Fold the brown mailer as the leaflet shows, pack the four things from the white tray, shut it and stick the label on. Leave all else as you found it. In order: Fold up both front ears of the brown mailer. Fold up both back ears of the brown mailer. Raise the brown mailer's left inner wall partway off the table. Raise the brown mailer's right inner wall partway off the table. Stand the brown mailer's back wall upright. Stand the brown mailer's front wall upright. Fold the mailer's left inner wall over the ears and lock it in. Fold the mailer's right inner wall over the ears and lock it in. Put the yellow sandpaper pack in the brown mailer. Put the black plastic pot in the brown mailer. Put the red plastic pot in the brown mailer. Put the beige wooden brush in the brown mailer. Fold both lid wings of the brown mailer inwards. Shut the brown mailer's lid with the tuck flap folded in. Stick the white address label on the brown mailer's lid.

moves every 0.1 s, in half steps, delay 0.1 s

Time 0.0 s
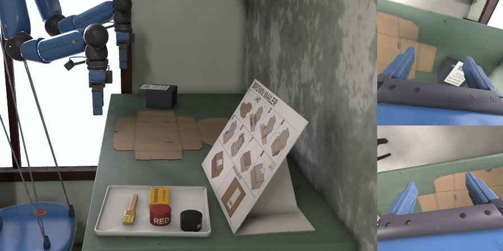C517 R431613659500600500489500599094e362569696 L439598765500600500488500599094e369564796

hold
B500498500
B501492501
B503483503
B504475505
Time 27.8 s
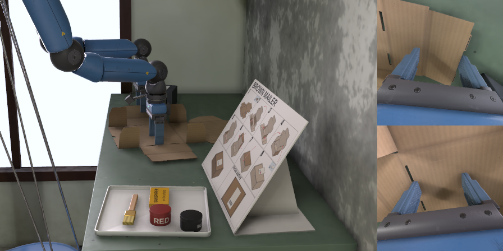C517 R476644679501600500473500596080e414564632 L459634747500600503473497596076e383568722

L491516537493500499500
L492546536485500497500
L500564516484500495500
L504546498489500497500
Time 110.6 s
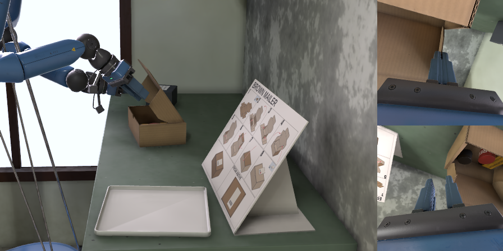C517 R468598653566572520437539567031e366566595 L461611718593522530468505595002e338566725

R533458507455450513500
R538456516458448514500
R540456519460448515500
R540456519462448514500
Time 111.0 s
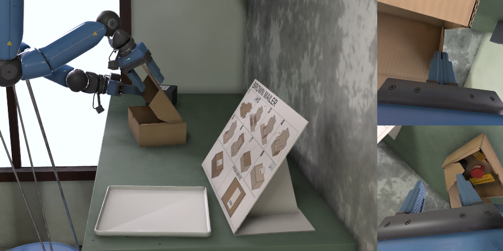C517 R476588656550585518414546523062e383570609 L461611718593522530468505595002e338566725

R537456521461448512500
R527460537466452512500
R510470568474466510500
R493482588485480506500
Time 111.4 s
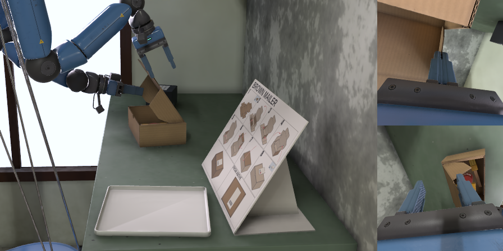C517 R482580665538592510410539482062e404568622 L461611718593522530468505595002e338566725

R480492597494492501500
R474498599
R474500599
R472506577500500504500
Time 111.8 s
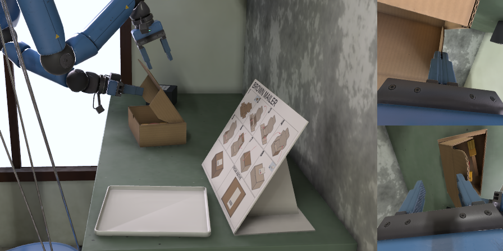C517 R478579687537593509410538478062e408566633 L461611718593522530468505595002e338566725

R465522533500500512500
R464536501498500517500
R466546489495500521500
R474554489495500523500
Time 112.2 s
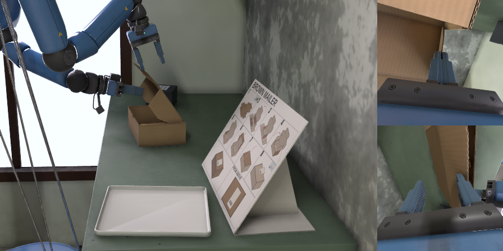C517 R470585691526596506407527477061e408565634 L461611718593521530468505595002e338566725

R483562493495500523500
R494564497494500522500
R504558500495500521500
R508544498497500515500
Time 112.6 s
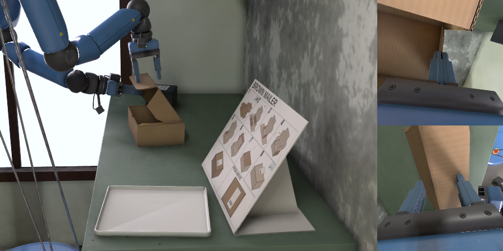C517 R469598691510599502403510476062e411564635 L461611718593521530469506595002e338566725

R504524498
R501510497
hold
hold
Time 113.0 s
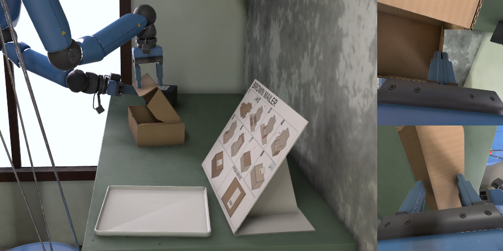C517 R469600691507600502403507476062e412564635 L461611718593521530469506595002e338566725

L500500500502500499514
hold
hold
hold
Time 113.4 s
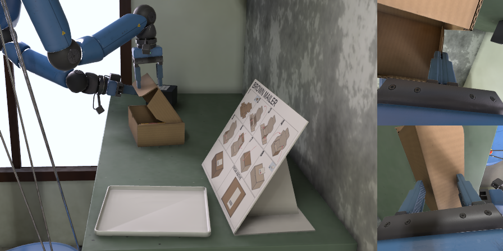C517 R469600691507600501403507476062e411564635 L461611718593521529469506595002e338566725

R501502497500500500500
hold
hold
hold
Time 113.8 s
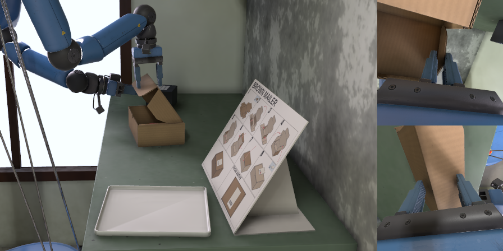C517 R469600691506600501403507476062e412564635 L461611718593521530469505595016e338566725

L487500501500504509500
L460498502500512525500
L446496505499516535500
L458492514497510531500
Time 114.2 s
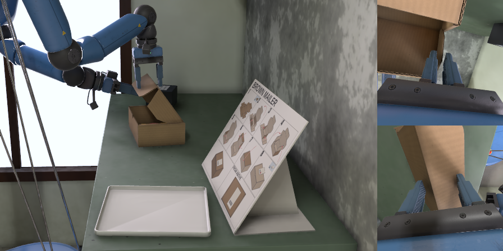C517 R469601691506600501403506476062e412564635 L454611718590536523475501597016e329563726

L476492522495504528500
R504504498 L483494527494502531500
L483494532493502533500
L484492534492502536500
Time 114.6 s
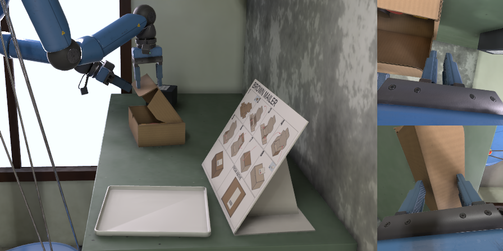C517 R469601691506600501403507476062e411564635 L449609724580556519477500597016e324562719

R504502498 L493496529496510534540
L508504523501524531540
L519508522505534529540
L526508522507544530540
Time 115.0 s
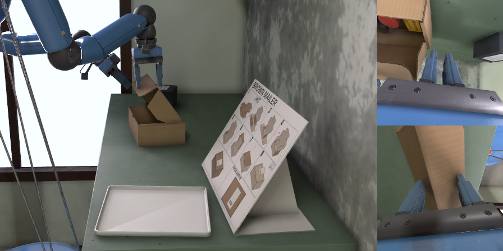C517 R469601691506600501403507476062e412564635 L450609730566574508493496600016e332565711

L531510527510554535540
L537510525509562536535
L541510516504566532500
L542510506501568527500
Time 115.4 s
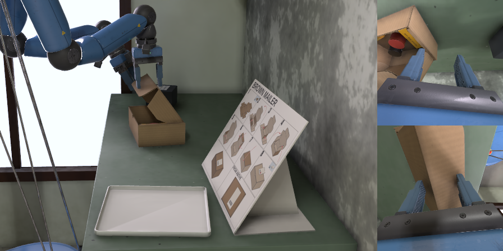C517 R469601691506600501403507476062e412564635 L456611735548587490532494594064e351569712

L545508498500570521500
L548506492496572518500
L548506492495572516500
L546506493495572516500
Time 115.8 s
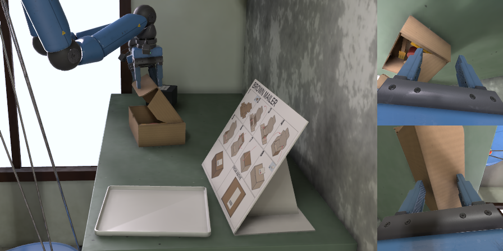C517 R469601691506600501403507476062e412564635 L468613734519593467581505559065e383568725

L546506493495572516500
L545516487494564515500
L539538472495550512500
L528542469498534508500
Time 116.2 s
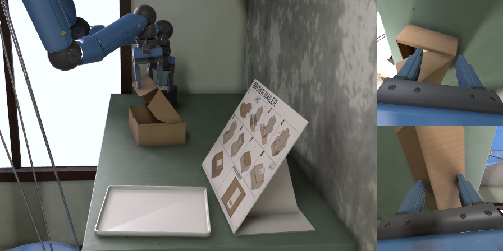C517 R469601691506600501403506476062e412564635 L477616732493592461597515518065e402560730

L511522483
hold
hold
hold
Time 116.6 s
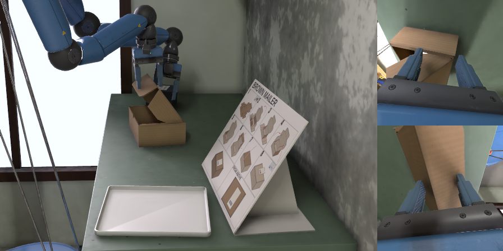C517 R469601691506600501403507476062e412564635 L479620728487591461598518508065e411555730

L500502500500500500500
hold
L504510495
L509526488
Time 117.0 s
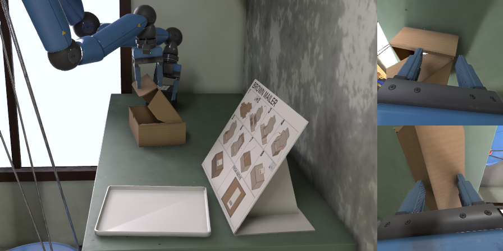C517 R469601691506600501403507476062e412564635 L479621728487591461598518508065e411555730

L505536484
L492536489
R501510497501500497490 L484526495
R500526496502502492500 L489512497
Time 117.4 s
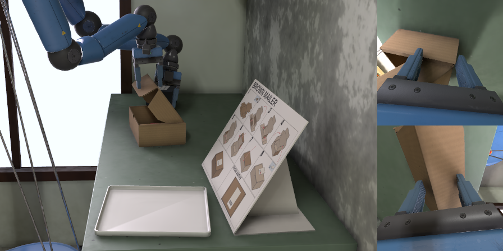C517 R469601691507600501403507476062e411564635 L479627726487591461598518508064e412555729

R499536494505504479500
R497536495510502460500
R497536495512500455500
R498534496509500466500
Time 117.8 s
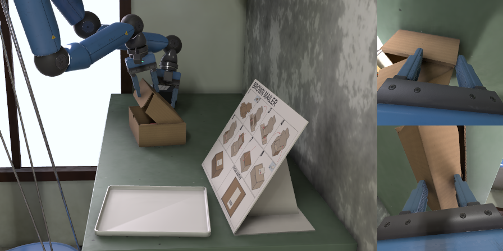C517 R468608690530595507407531478053e400568626 L479627726487591461598518508065e412555729

R501528497505500479500
R504516498
R504508500501500497497
R504504500502500499509
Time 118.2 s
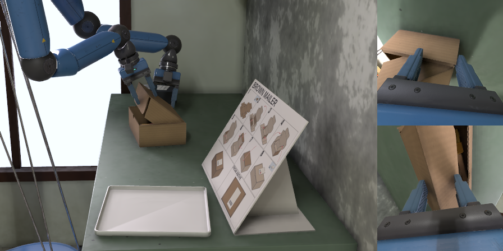C517 R467611690539592509411540479053e396569622 L479627726487591461598518508065e412555729

hold
hold
hold
hold
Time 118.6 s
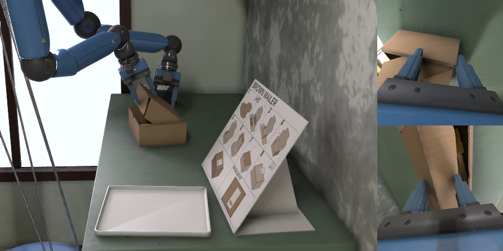C517 R467612690539592510411540479053e396569622 L479627726486591461598518508065e412555729

hold
hold
R501516497502500487500
R498528496506498474500
R495530496506498474500
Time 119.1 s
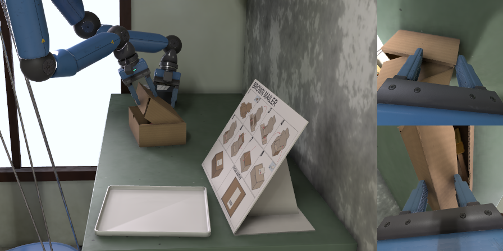C517 R467613690544589511414546479053e393570618 L479628726486591461598518508065e412555729

R495524496505500479500
R493520495504500482500
R493516495503500485500
R494510497502500492500
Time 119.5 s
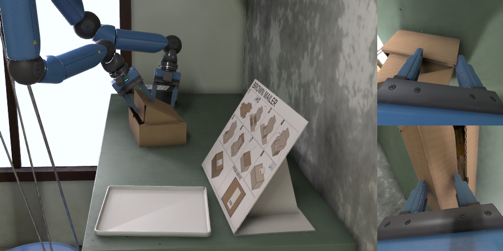C517 R465618689558580514422560480054e389570613 L479628725486591461598518508065e412555729

hold
hold
hold
R493502495494500519517
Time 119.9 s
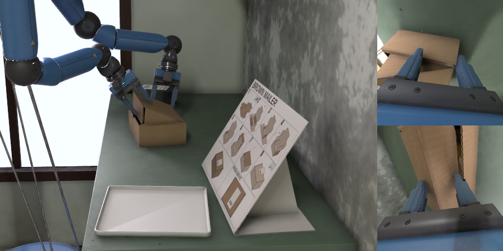C517 R465619689560579515424562481054e388570612 L479628725486591461598518508065e412555729

R483504493491500537500
R479502495488500545500
R479504495488500545500
R485510497487500548500
